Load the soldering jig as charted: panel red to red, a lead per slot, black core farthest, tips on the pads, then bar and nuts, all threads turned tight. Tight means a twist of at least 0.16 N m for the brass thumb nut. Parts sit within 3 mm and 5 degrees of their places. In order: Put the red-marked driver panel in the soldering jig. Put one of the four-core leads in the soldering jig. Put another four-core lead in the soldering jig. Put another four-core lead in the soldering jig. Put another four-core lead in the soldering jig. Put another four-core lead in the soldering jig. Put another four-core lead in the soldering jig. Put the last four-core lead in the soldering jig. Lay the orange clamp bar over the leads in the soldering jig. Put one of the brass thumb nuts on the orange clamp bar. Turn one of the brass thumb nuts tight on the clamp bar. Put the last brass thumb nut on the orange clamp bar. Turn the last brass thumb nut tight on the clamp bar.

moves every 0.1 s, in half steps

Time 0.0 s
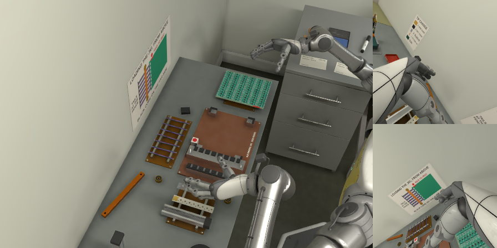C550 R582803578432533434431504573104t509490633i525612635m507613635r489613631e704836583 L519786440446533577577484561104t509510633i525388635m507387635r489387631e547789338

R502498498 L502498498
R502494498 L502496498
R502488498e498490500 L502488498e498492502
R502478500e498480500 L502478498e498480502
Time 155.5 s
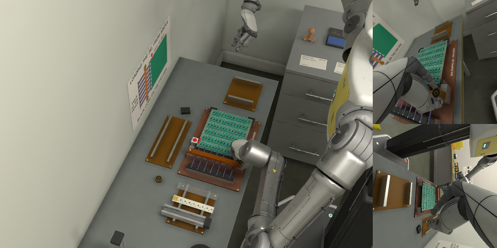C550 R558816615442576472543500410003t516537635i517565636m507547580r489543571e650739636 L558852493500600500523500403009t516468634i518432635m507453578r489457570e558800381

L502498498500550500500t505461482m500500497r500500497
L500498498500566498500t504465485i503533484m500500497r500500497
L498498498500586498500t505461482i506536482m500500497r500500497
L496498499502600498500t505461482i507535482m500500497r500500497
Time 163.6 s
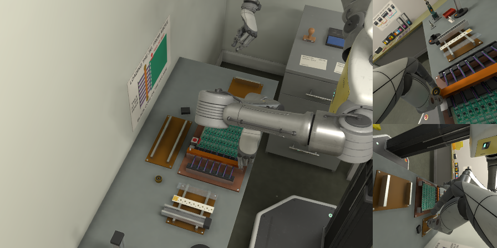C550 R558816615442576472543500410003t516537635i517565636m507547580r489543571e650739636 L558852493500600500519500598007t516465633i516431636m507453569r489455561e526748465

Lt504464483r500498499
L502498498502504500500t503464483
L502498498502512500500t503464483
L501498496500524502500t503465483
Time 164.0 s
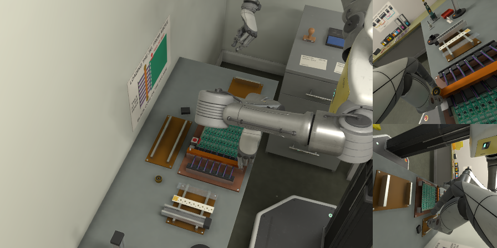C550 R558816615442577472543500410003t516537635i517565636m507547580r489543571e650739636 L558852493501600500524500597008t516465633i516431636m507452568r489453560e526748465

L501498496500546502500t503464483i509543477
L498500498500562502500t503464483i509542478
L494498501502556500500t503464483
L494498501502540500500t503465483
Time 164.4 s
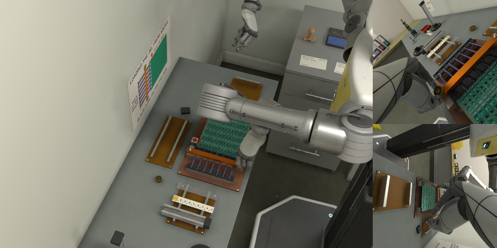C550 R558816615442576472543500410003t516537635i517565636m507547580r489543571e650739635 L559852492501600500556500583006t516464633i516432635m507452568r489453560e527746469

L493498503502522502500t503465483
L489498506503510504500t504465483i508539479
L489498508t504465483
Lt504465483
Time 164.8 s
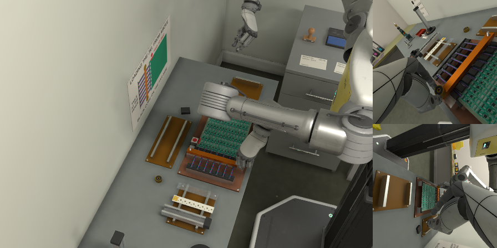C550 R558816615442576472543500410003t516537635i517565636m507547580r489543571e650739635 L559852492501600500562500578005t516463633i517434635m507452568r489453560e528745470

Lt504465483
L489498508502502502500t504465483
Lt504465483
Lt503473489i506530486
Lt501490497i502511497
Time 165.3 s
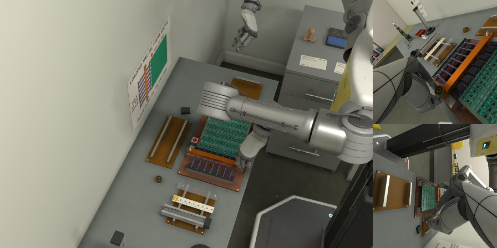C550 R558816615442576472543500410003t516537635i517565636m507547580r489543571e650739636 L559852492501600500563500578005t516464633i517434635m507452568r489453560e528745470

Lt500501500i500499500
hold
Li500501499
Lt500498499i500502499
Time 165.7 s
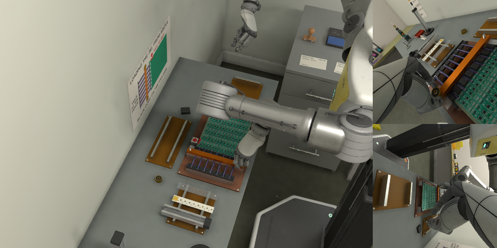C550 R558816615442577472543500410003t516537635i517565636m507547580r489543571e650739636 L558852493500600500563500578011t516467633i516429636m507452568r489453560e527745470

Lt500501499i500500499
Lt499506500i500496500m500500502r500502503
Lt499507501i501495500m500503505r500503507
Lm499502508r500503507
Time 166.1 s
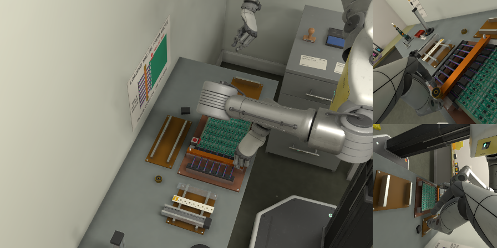C550 R558816615442576472543500410003t516537635i517565636m507547580r489543571e650739636 L558852493500600500563500578018t515473634i517425635m507454572r489456565e527744470

Li500499500m499501508r500501506
Lm500499506r500500504
Lm500500503r500500503
Lm500499502
hold
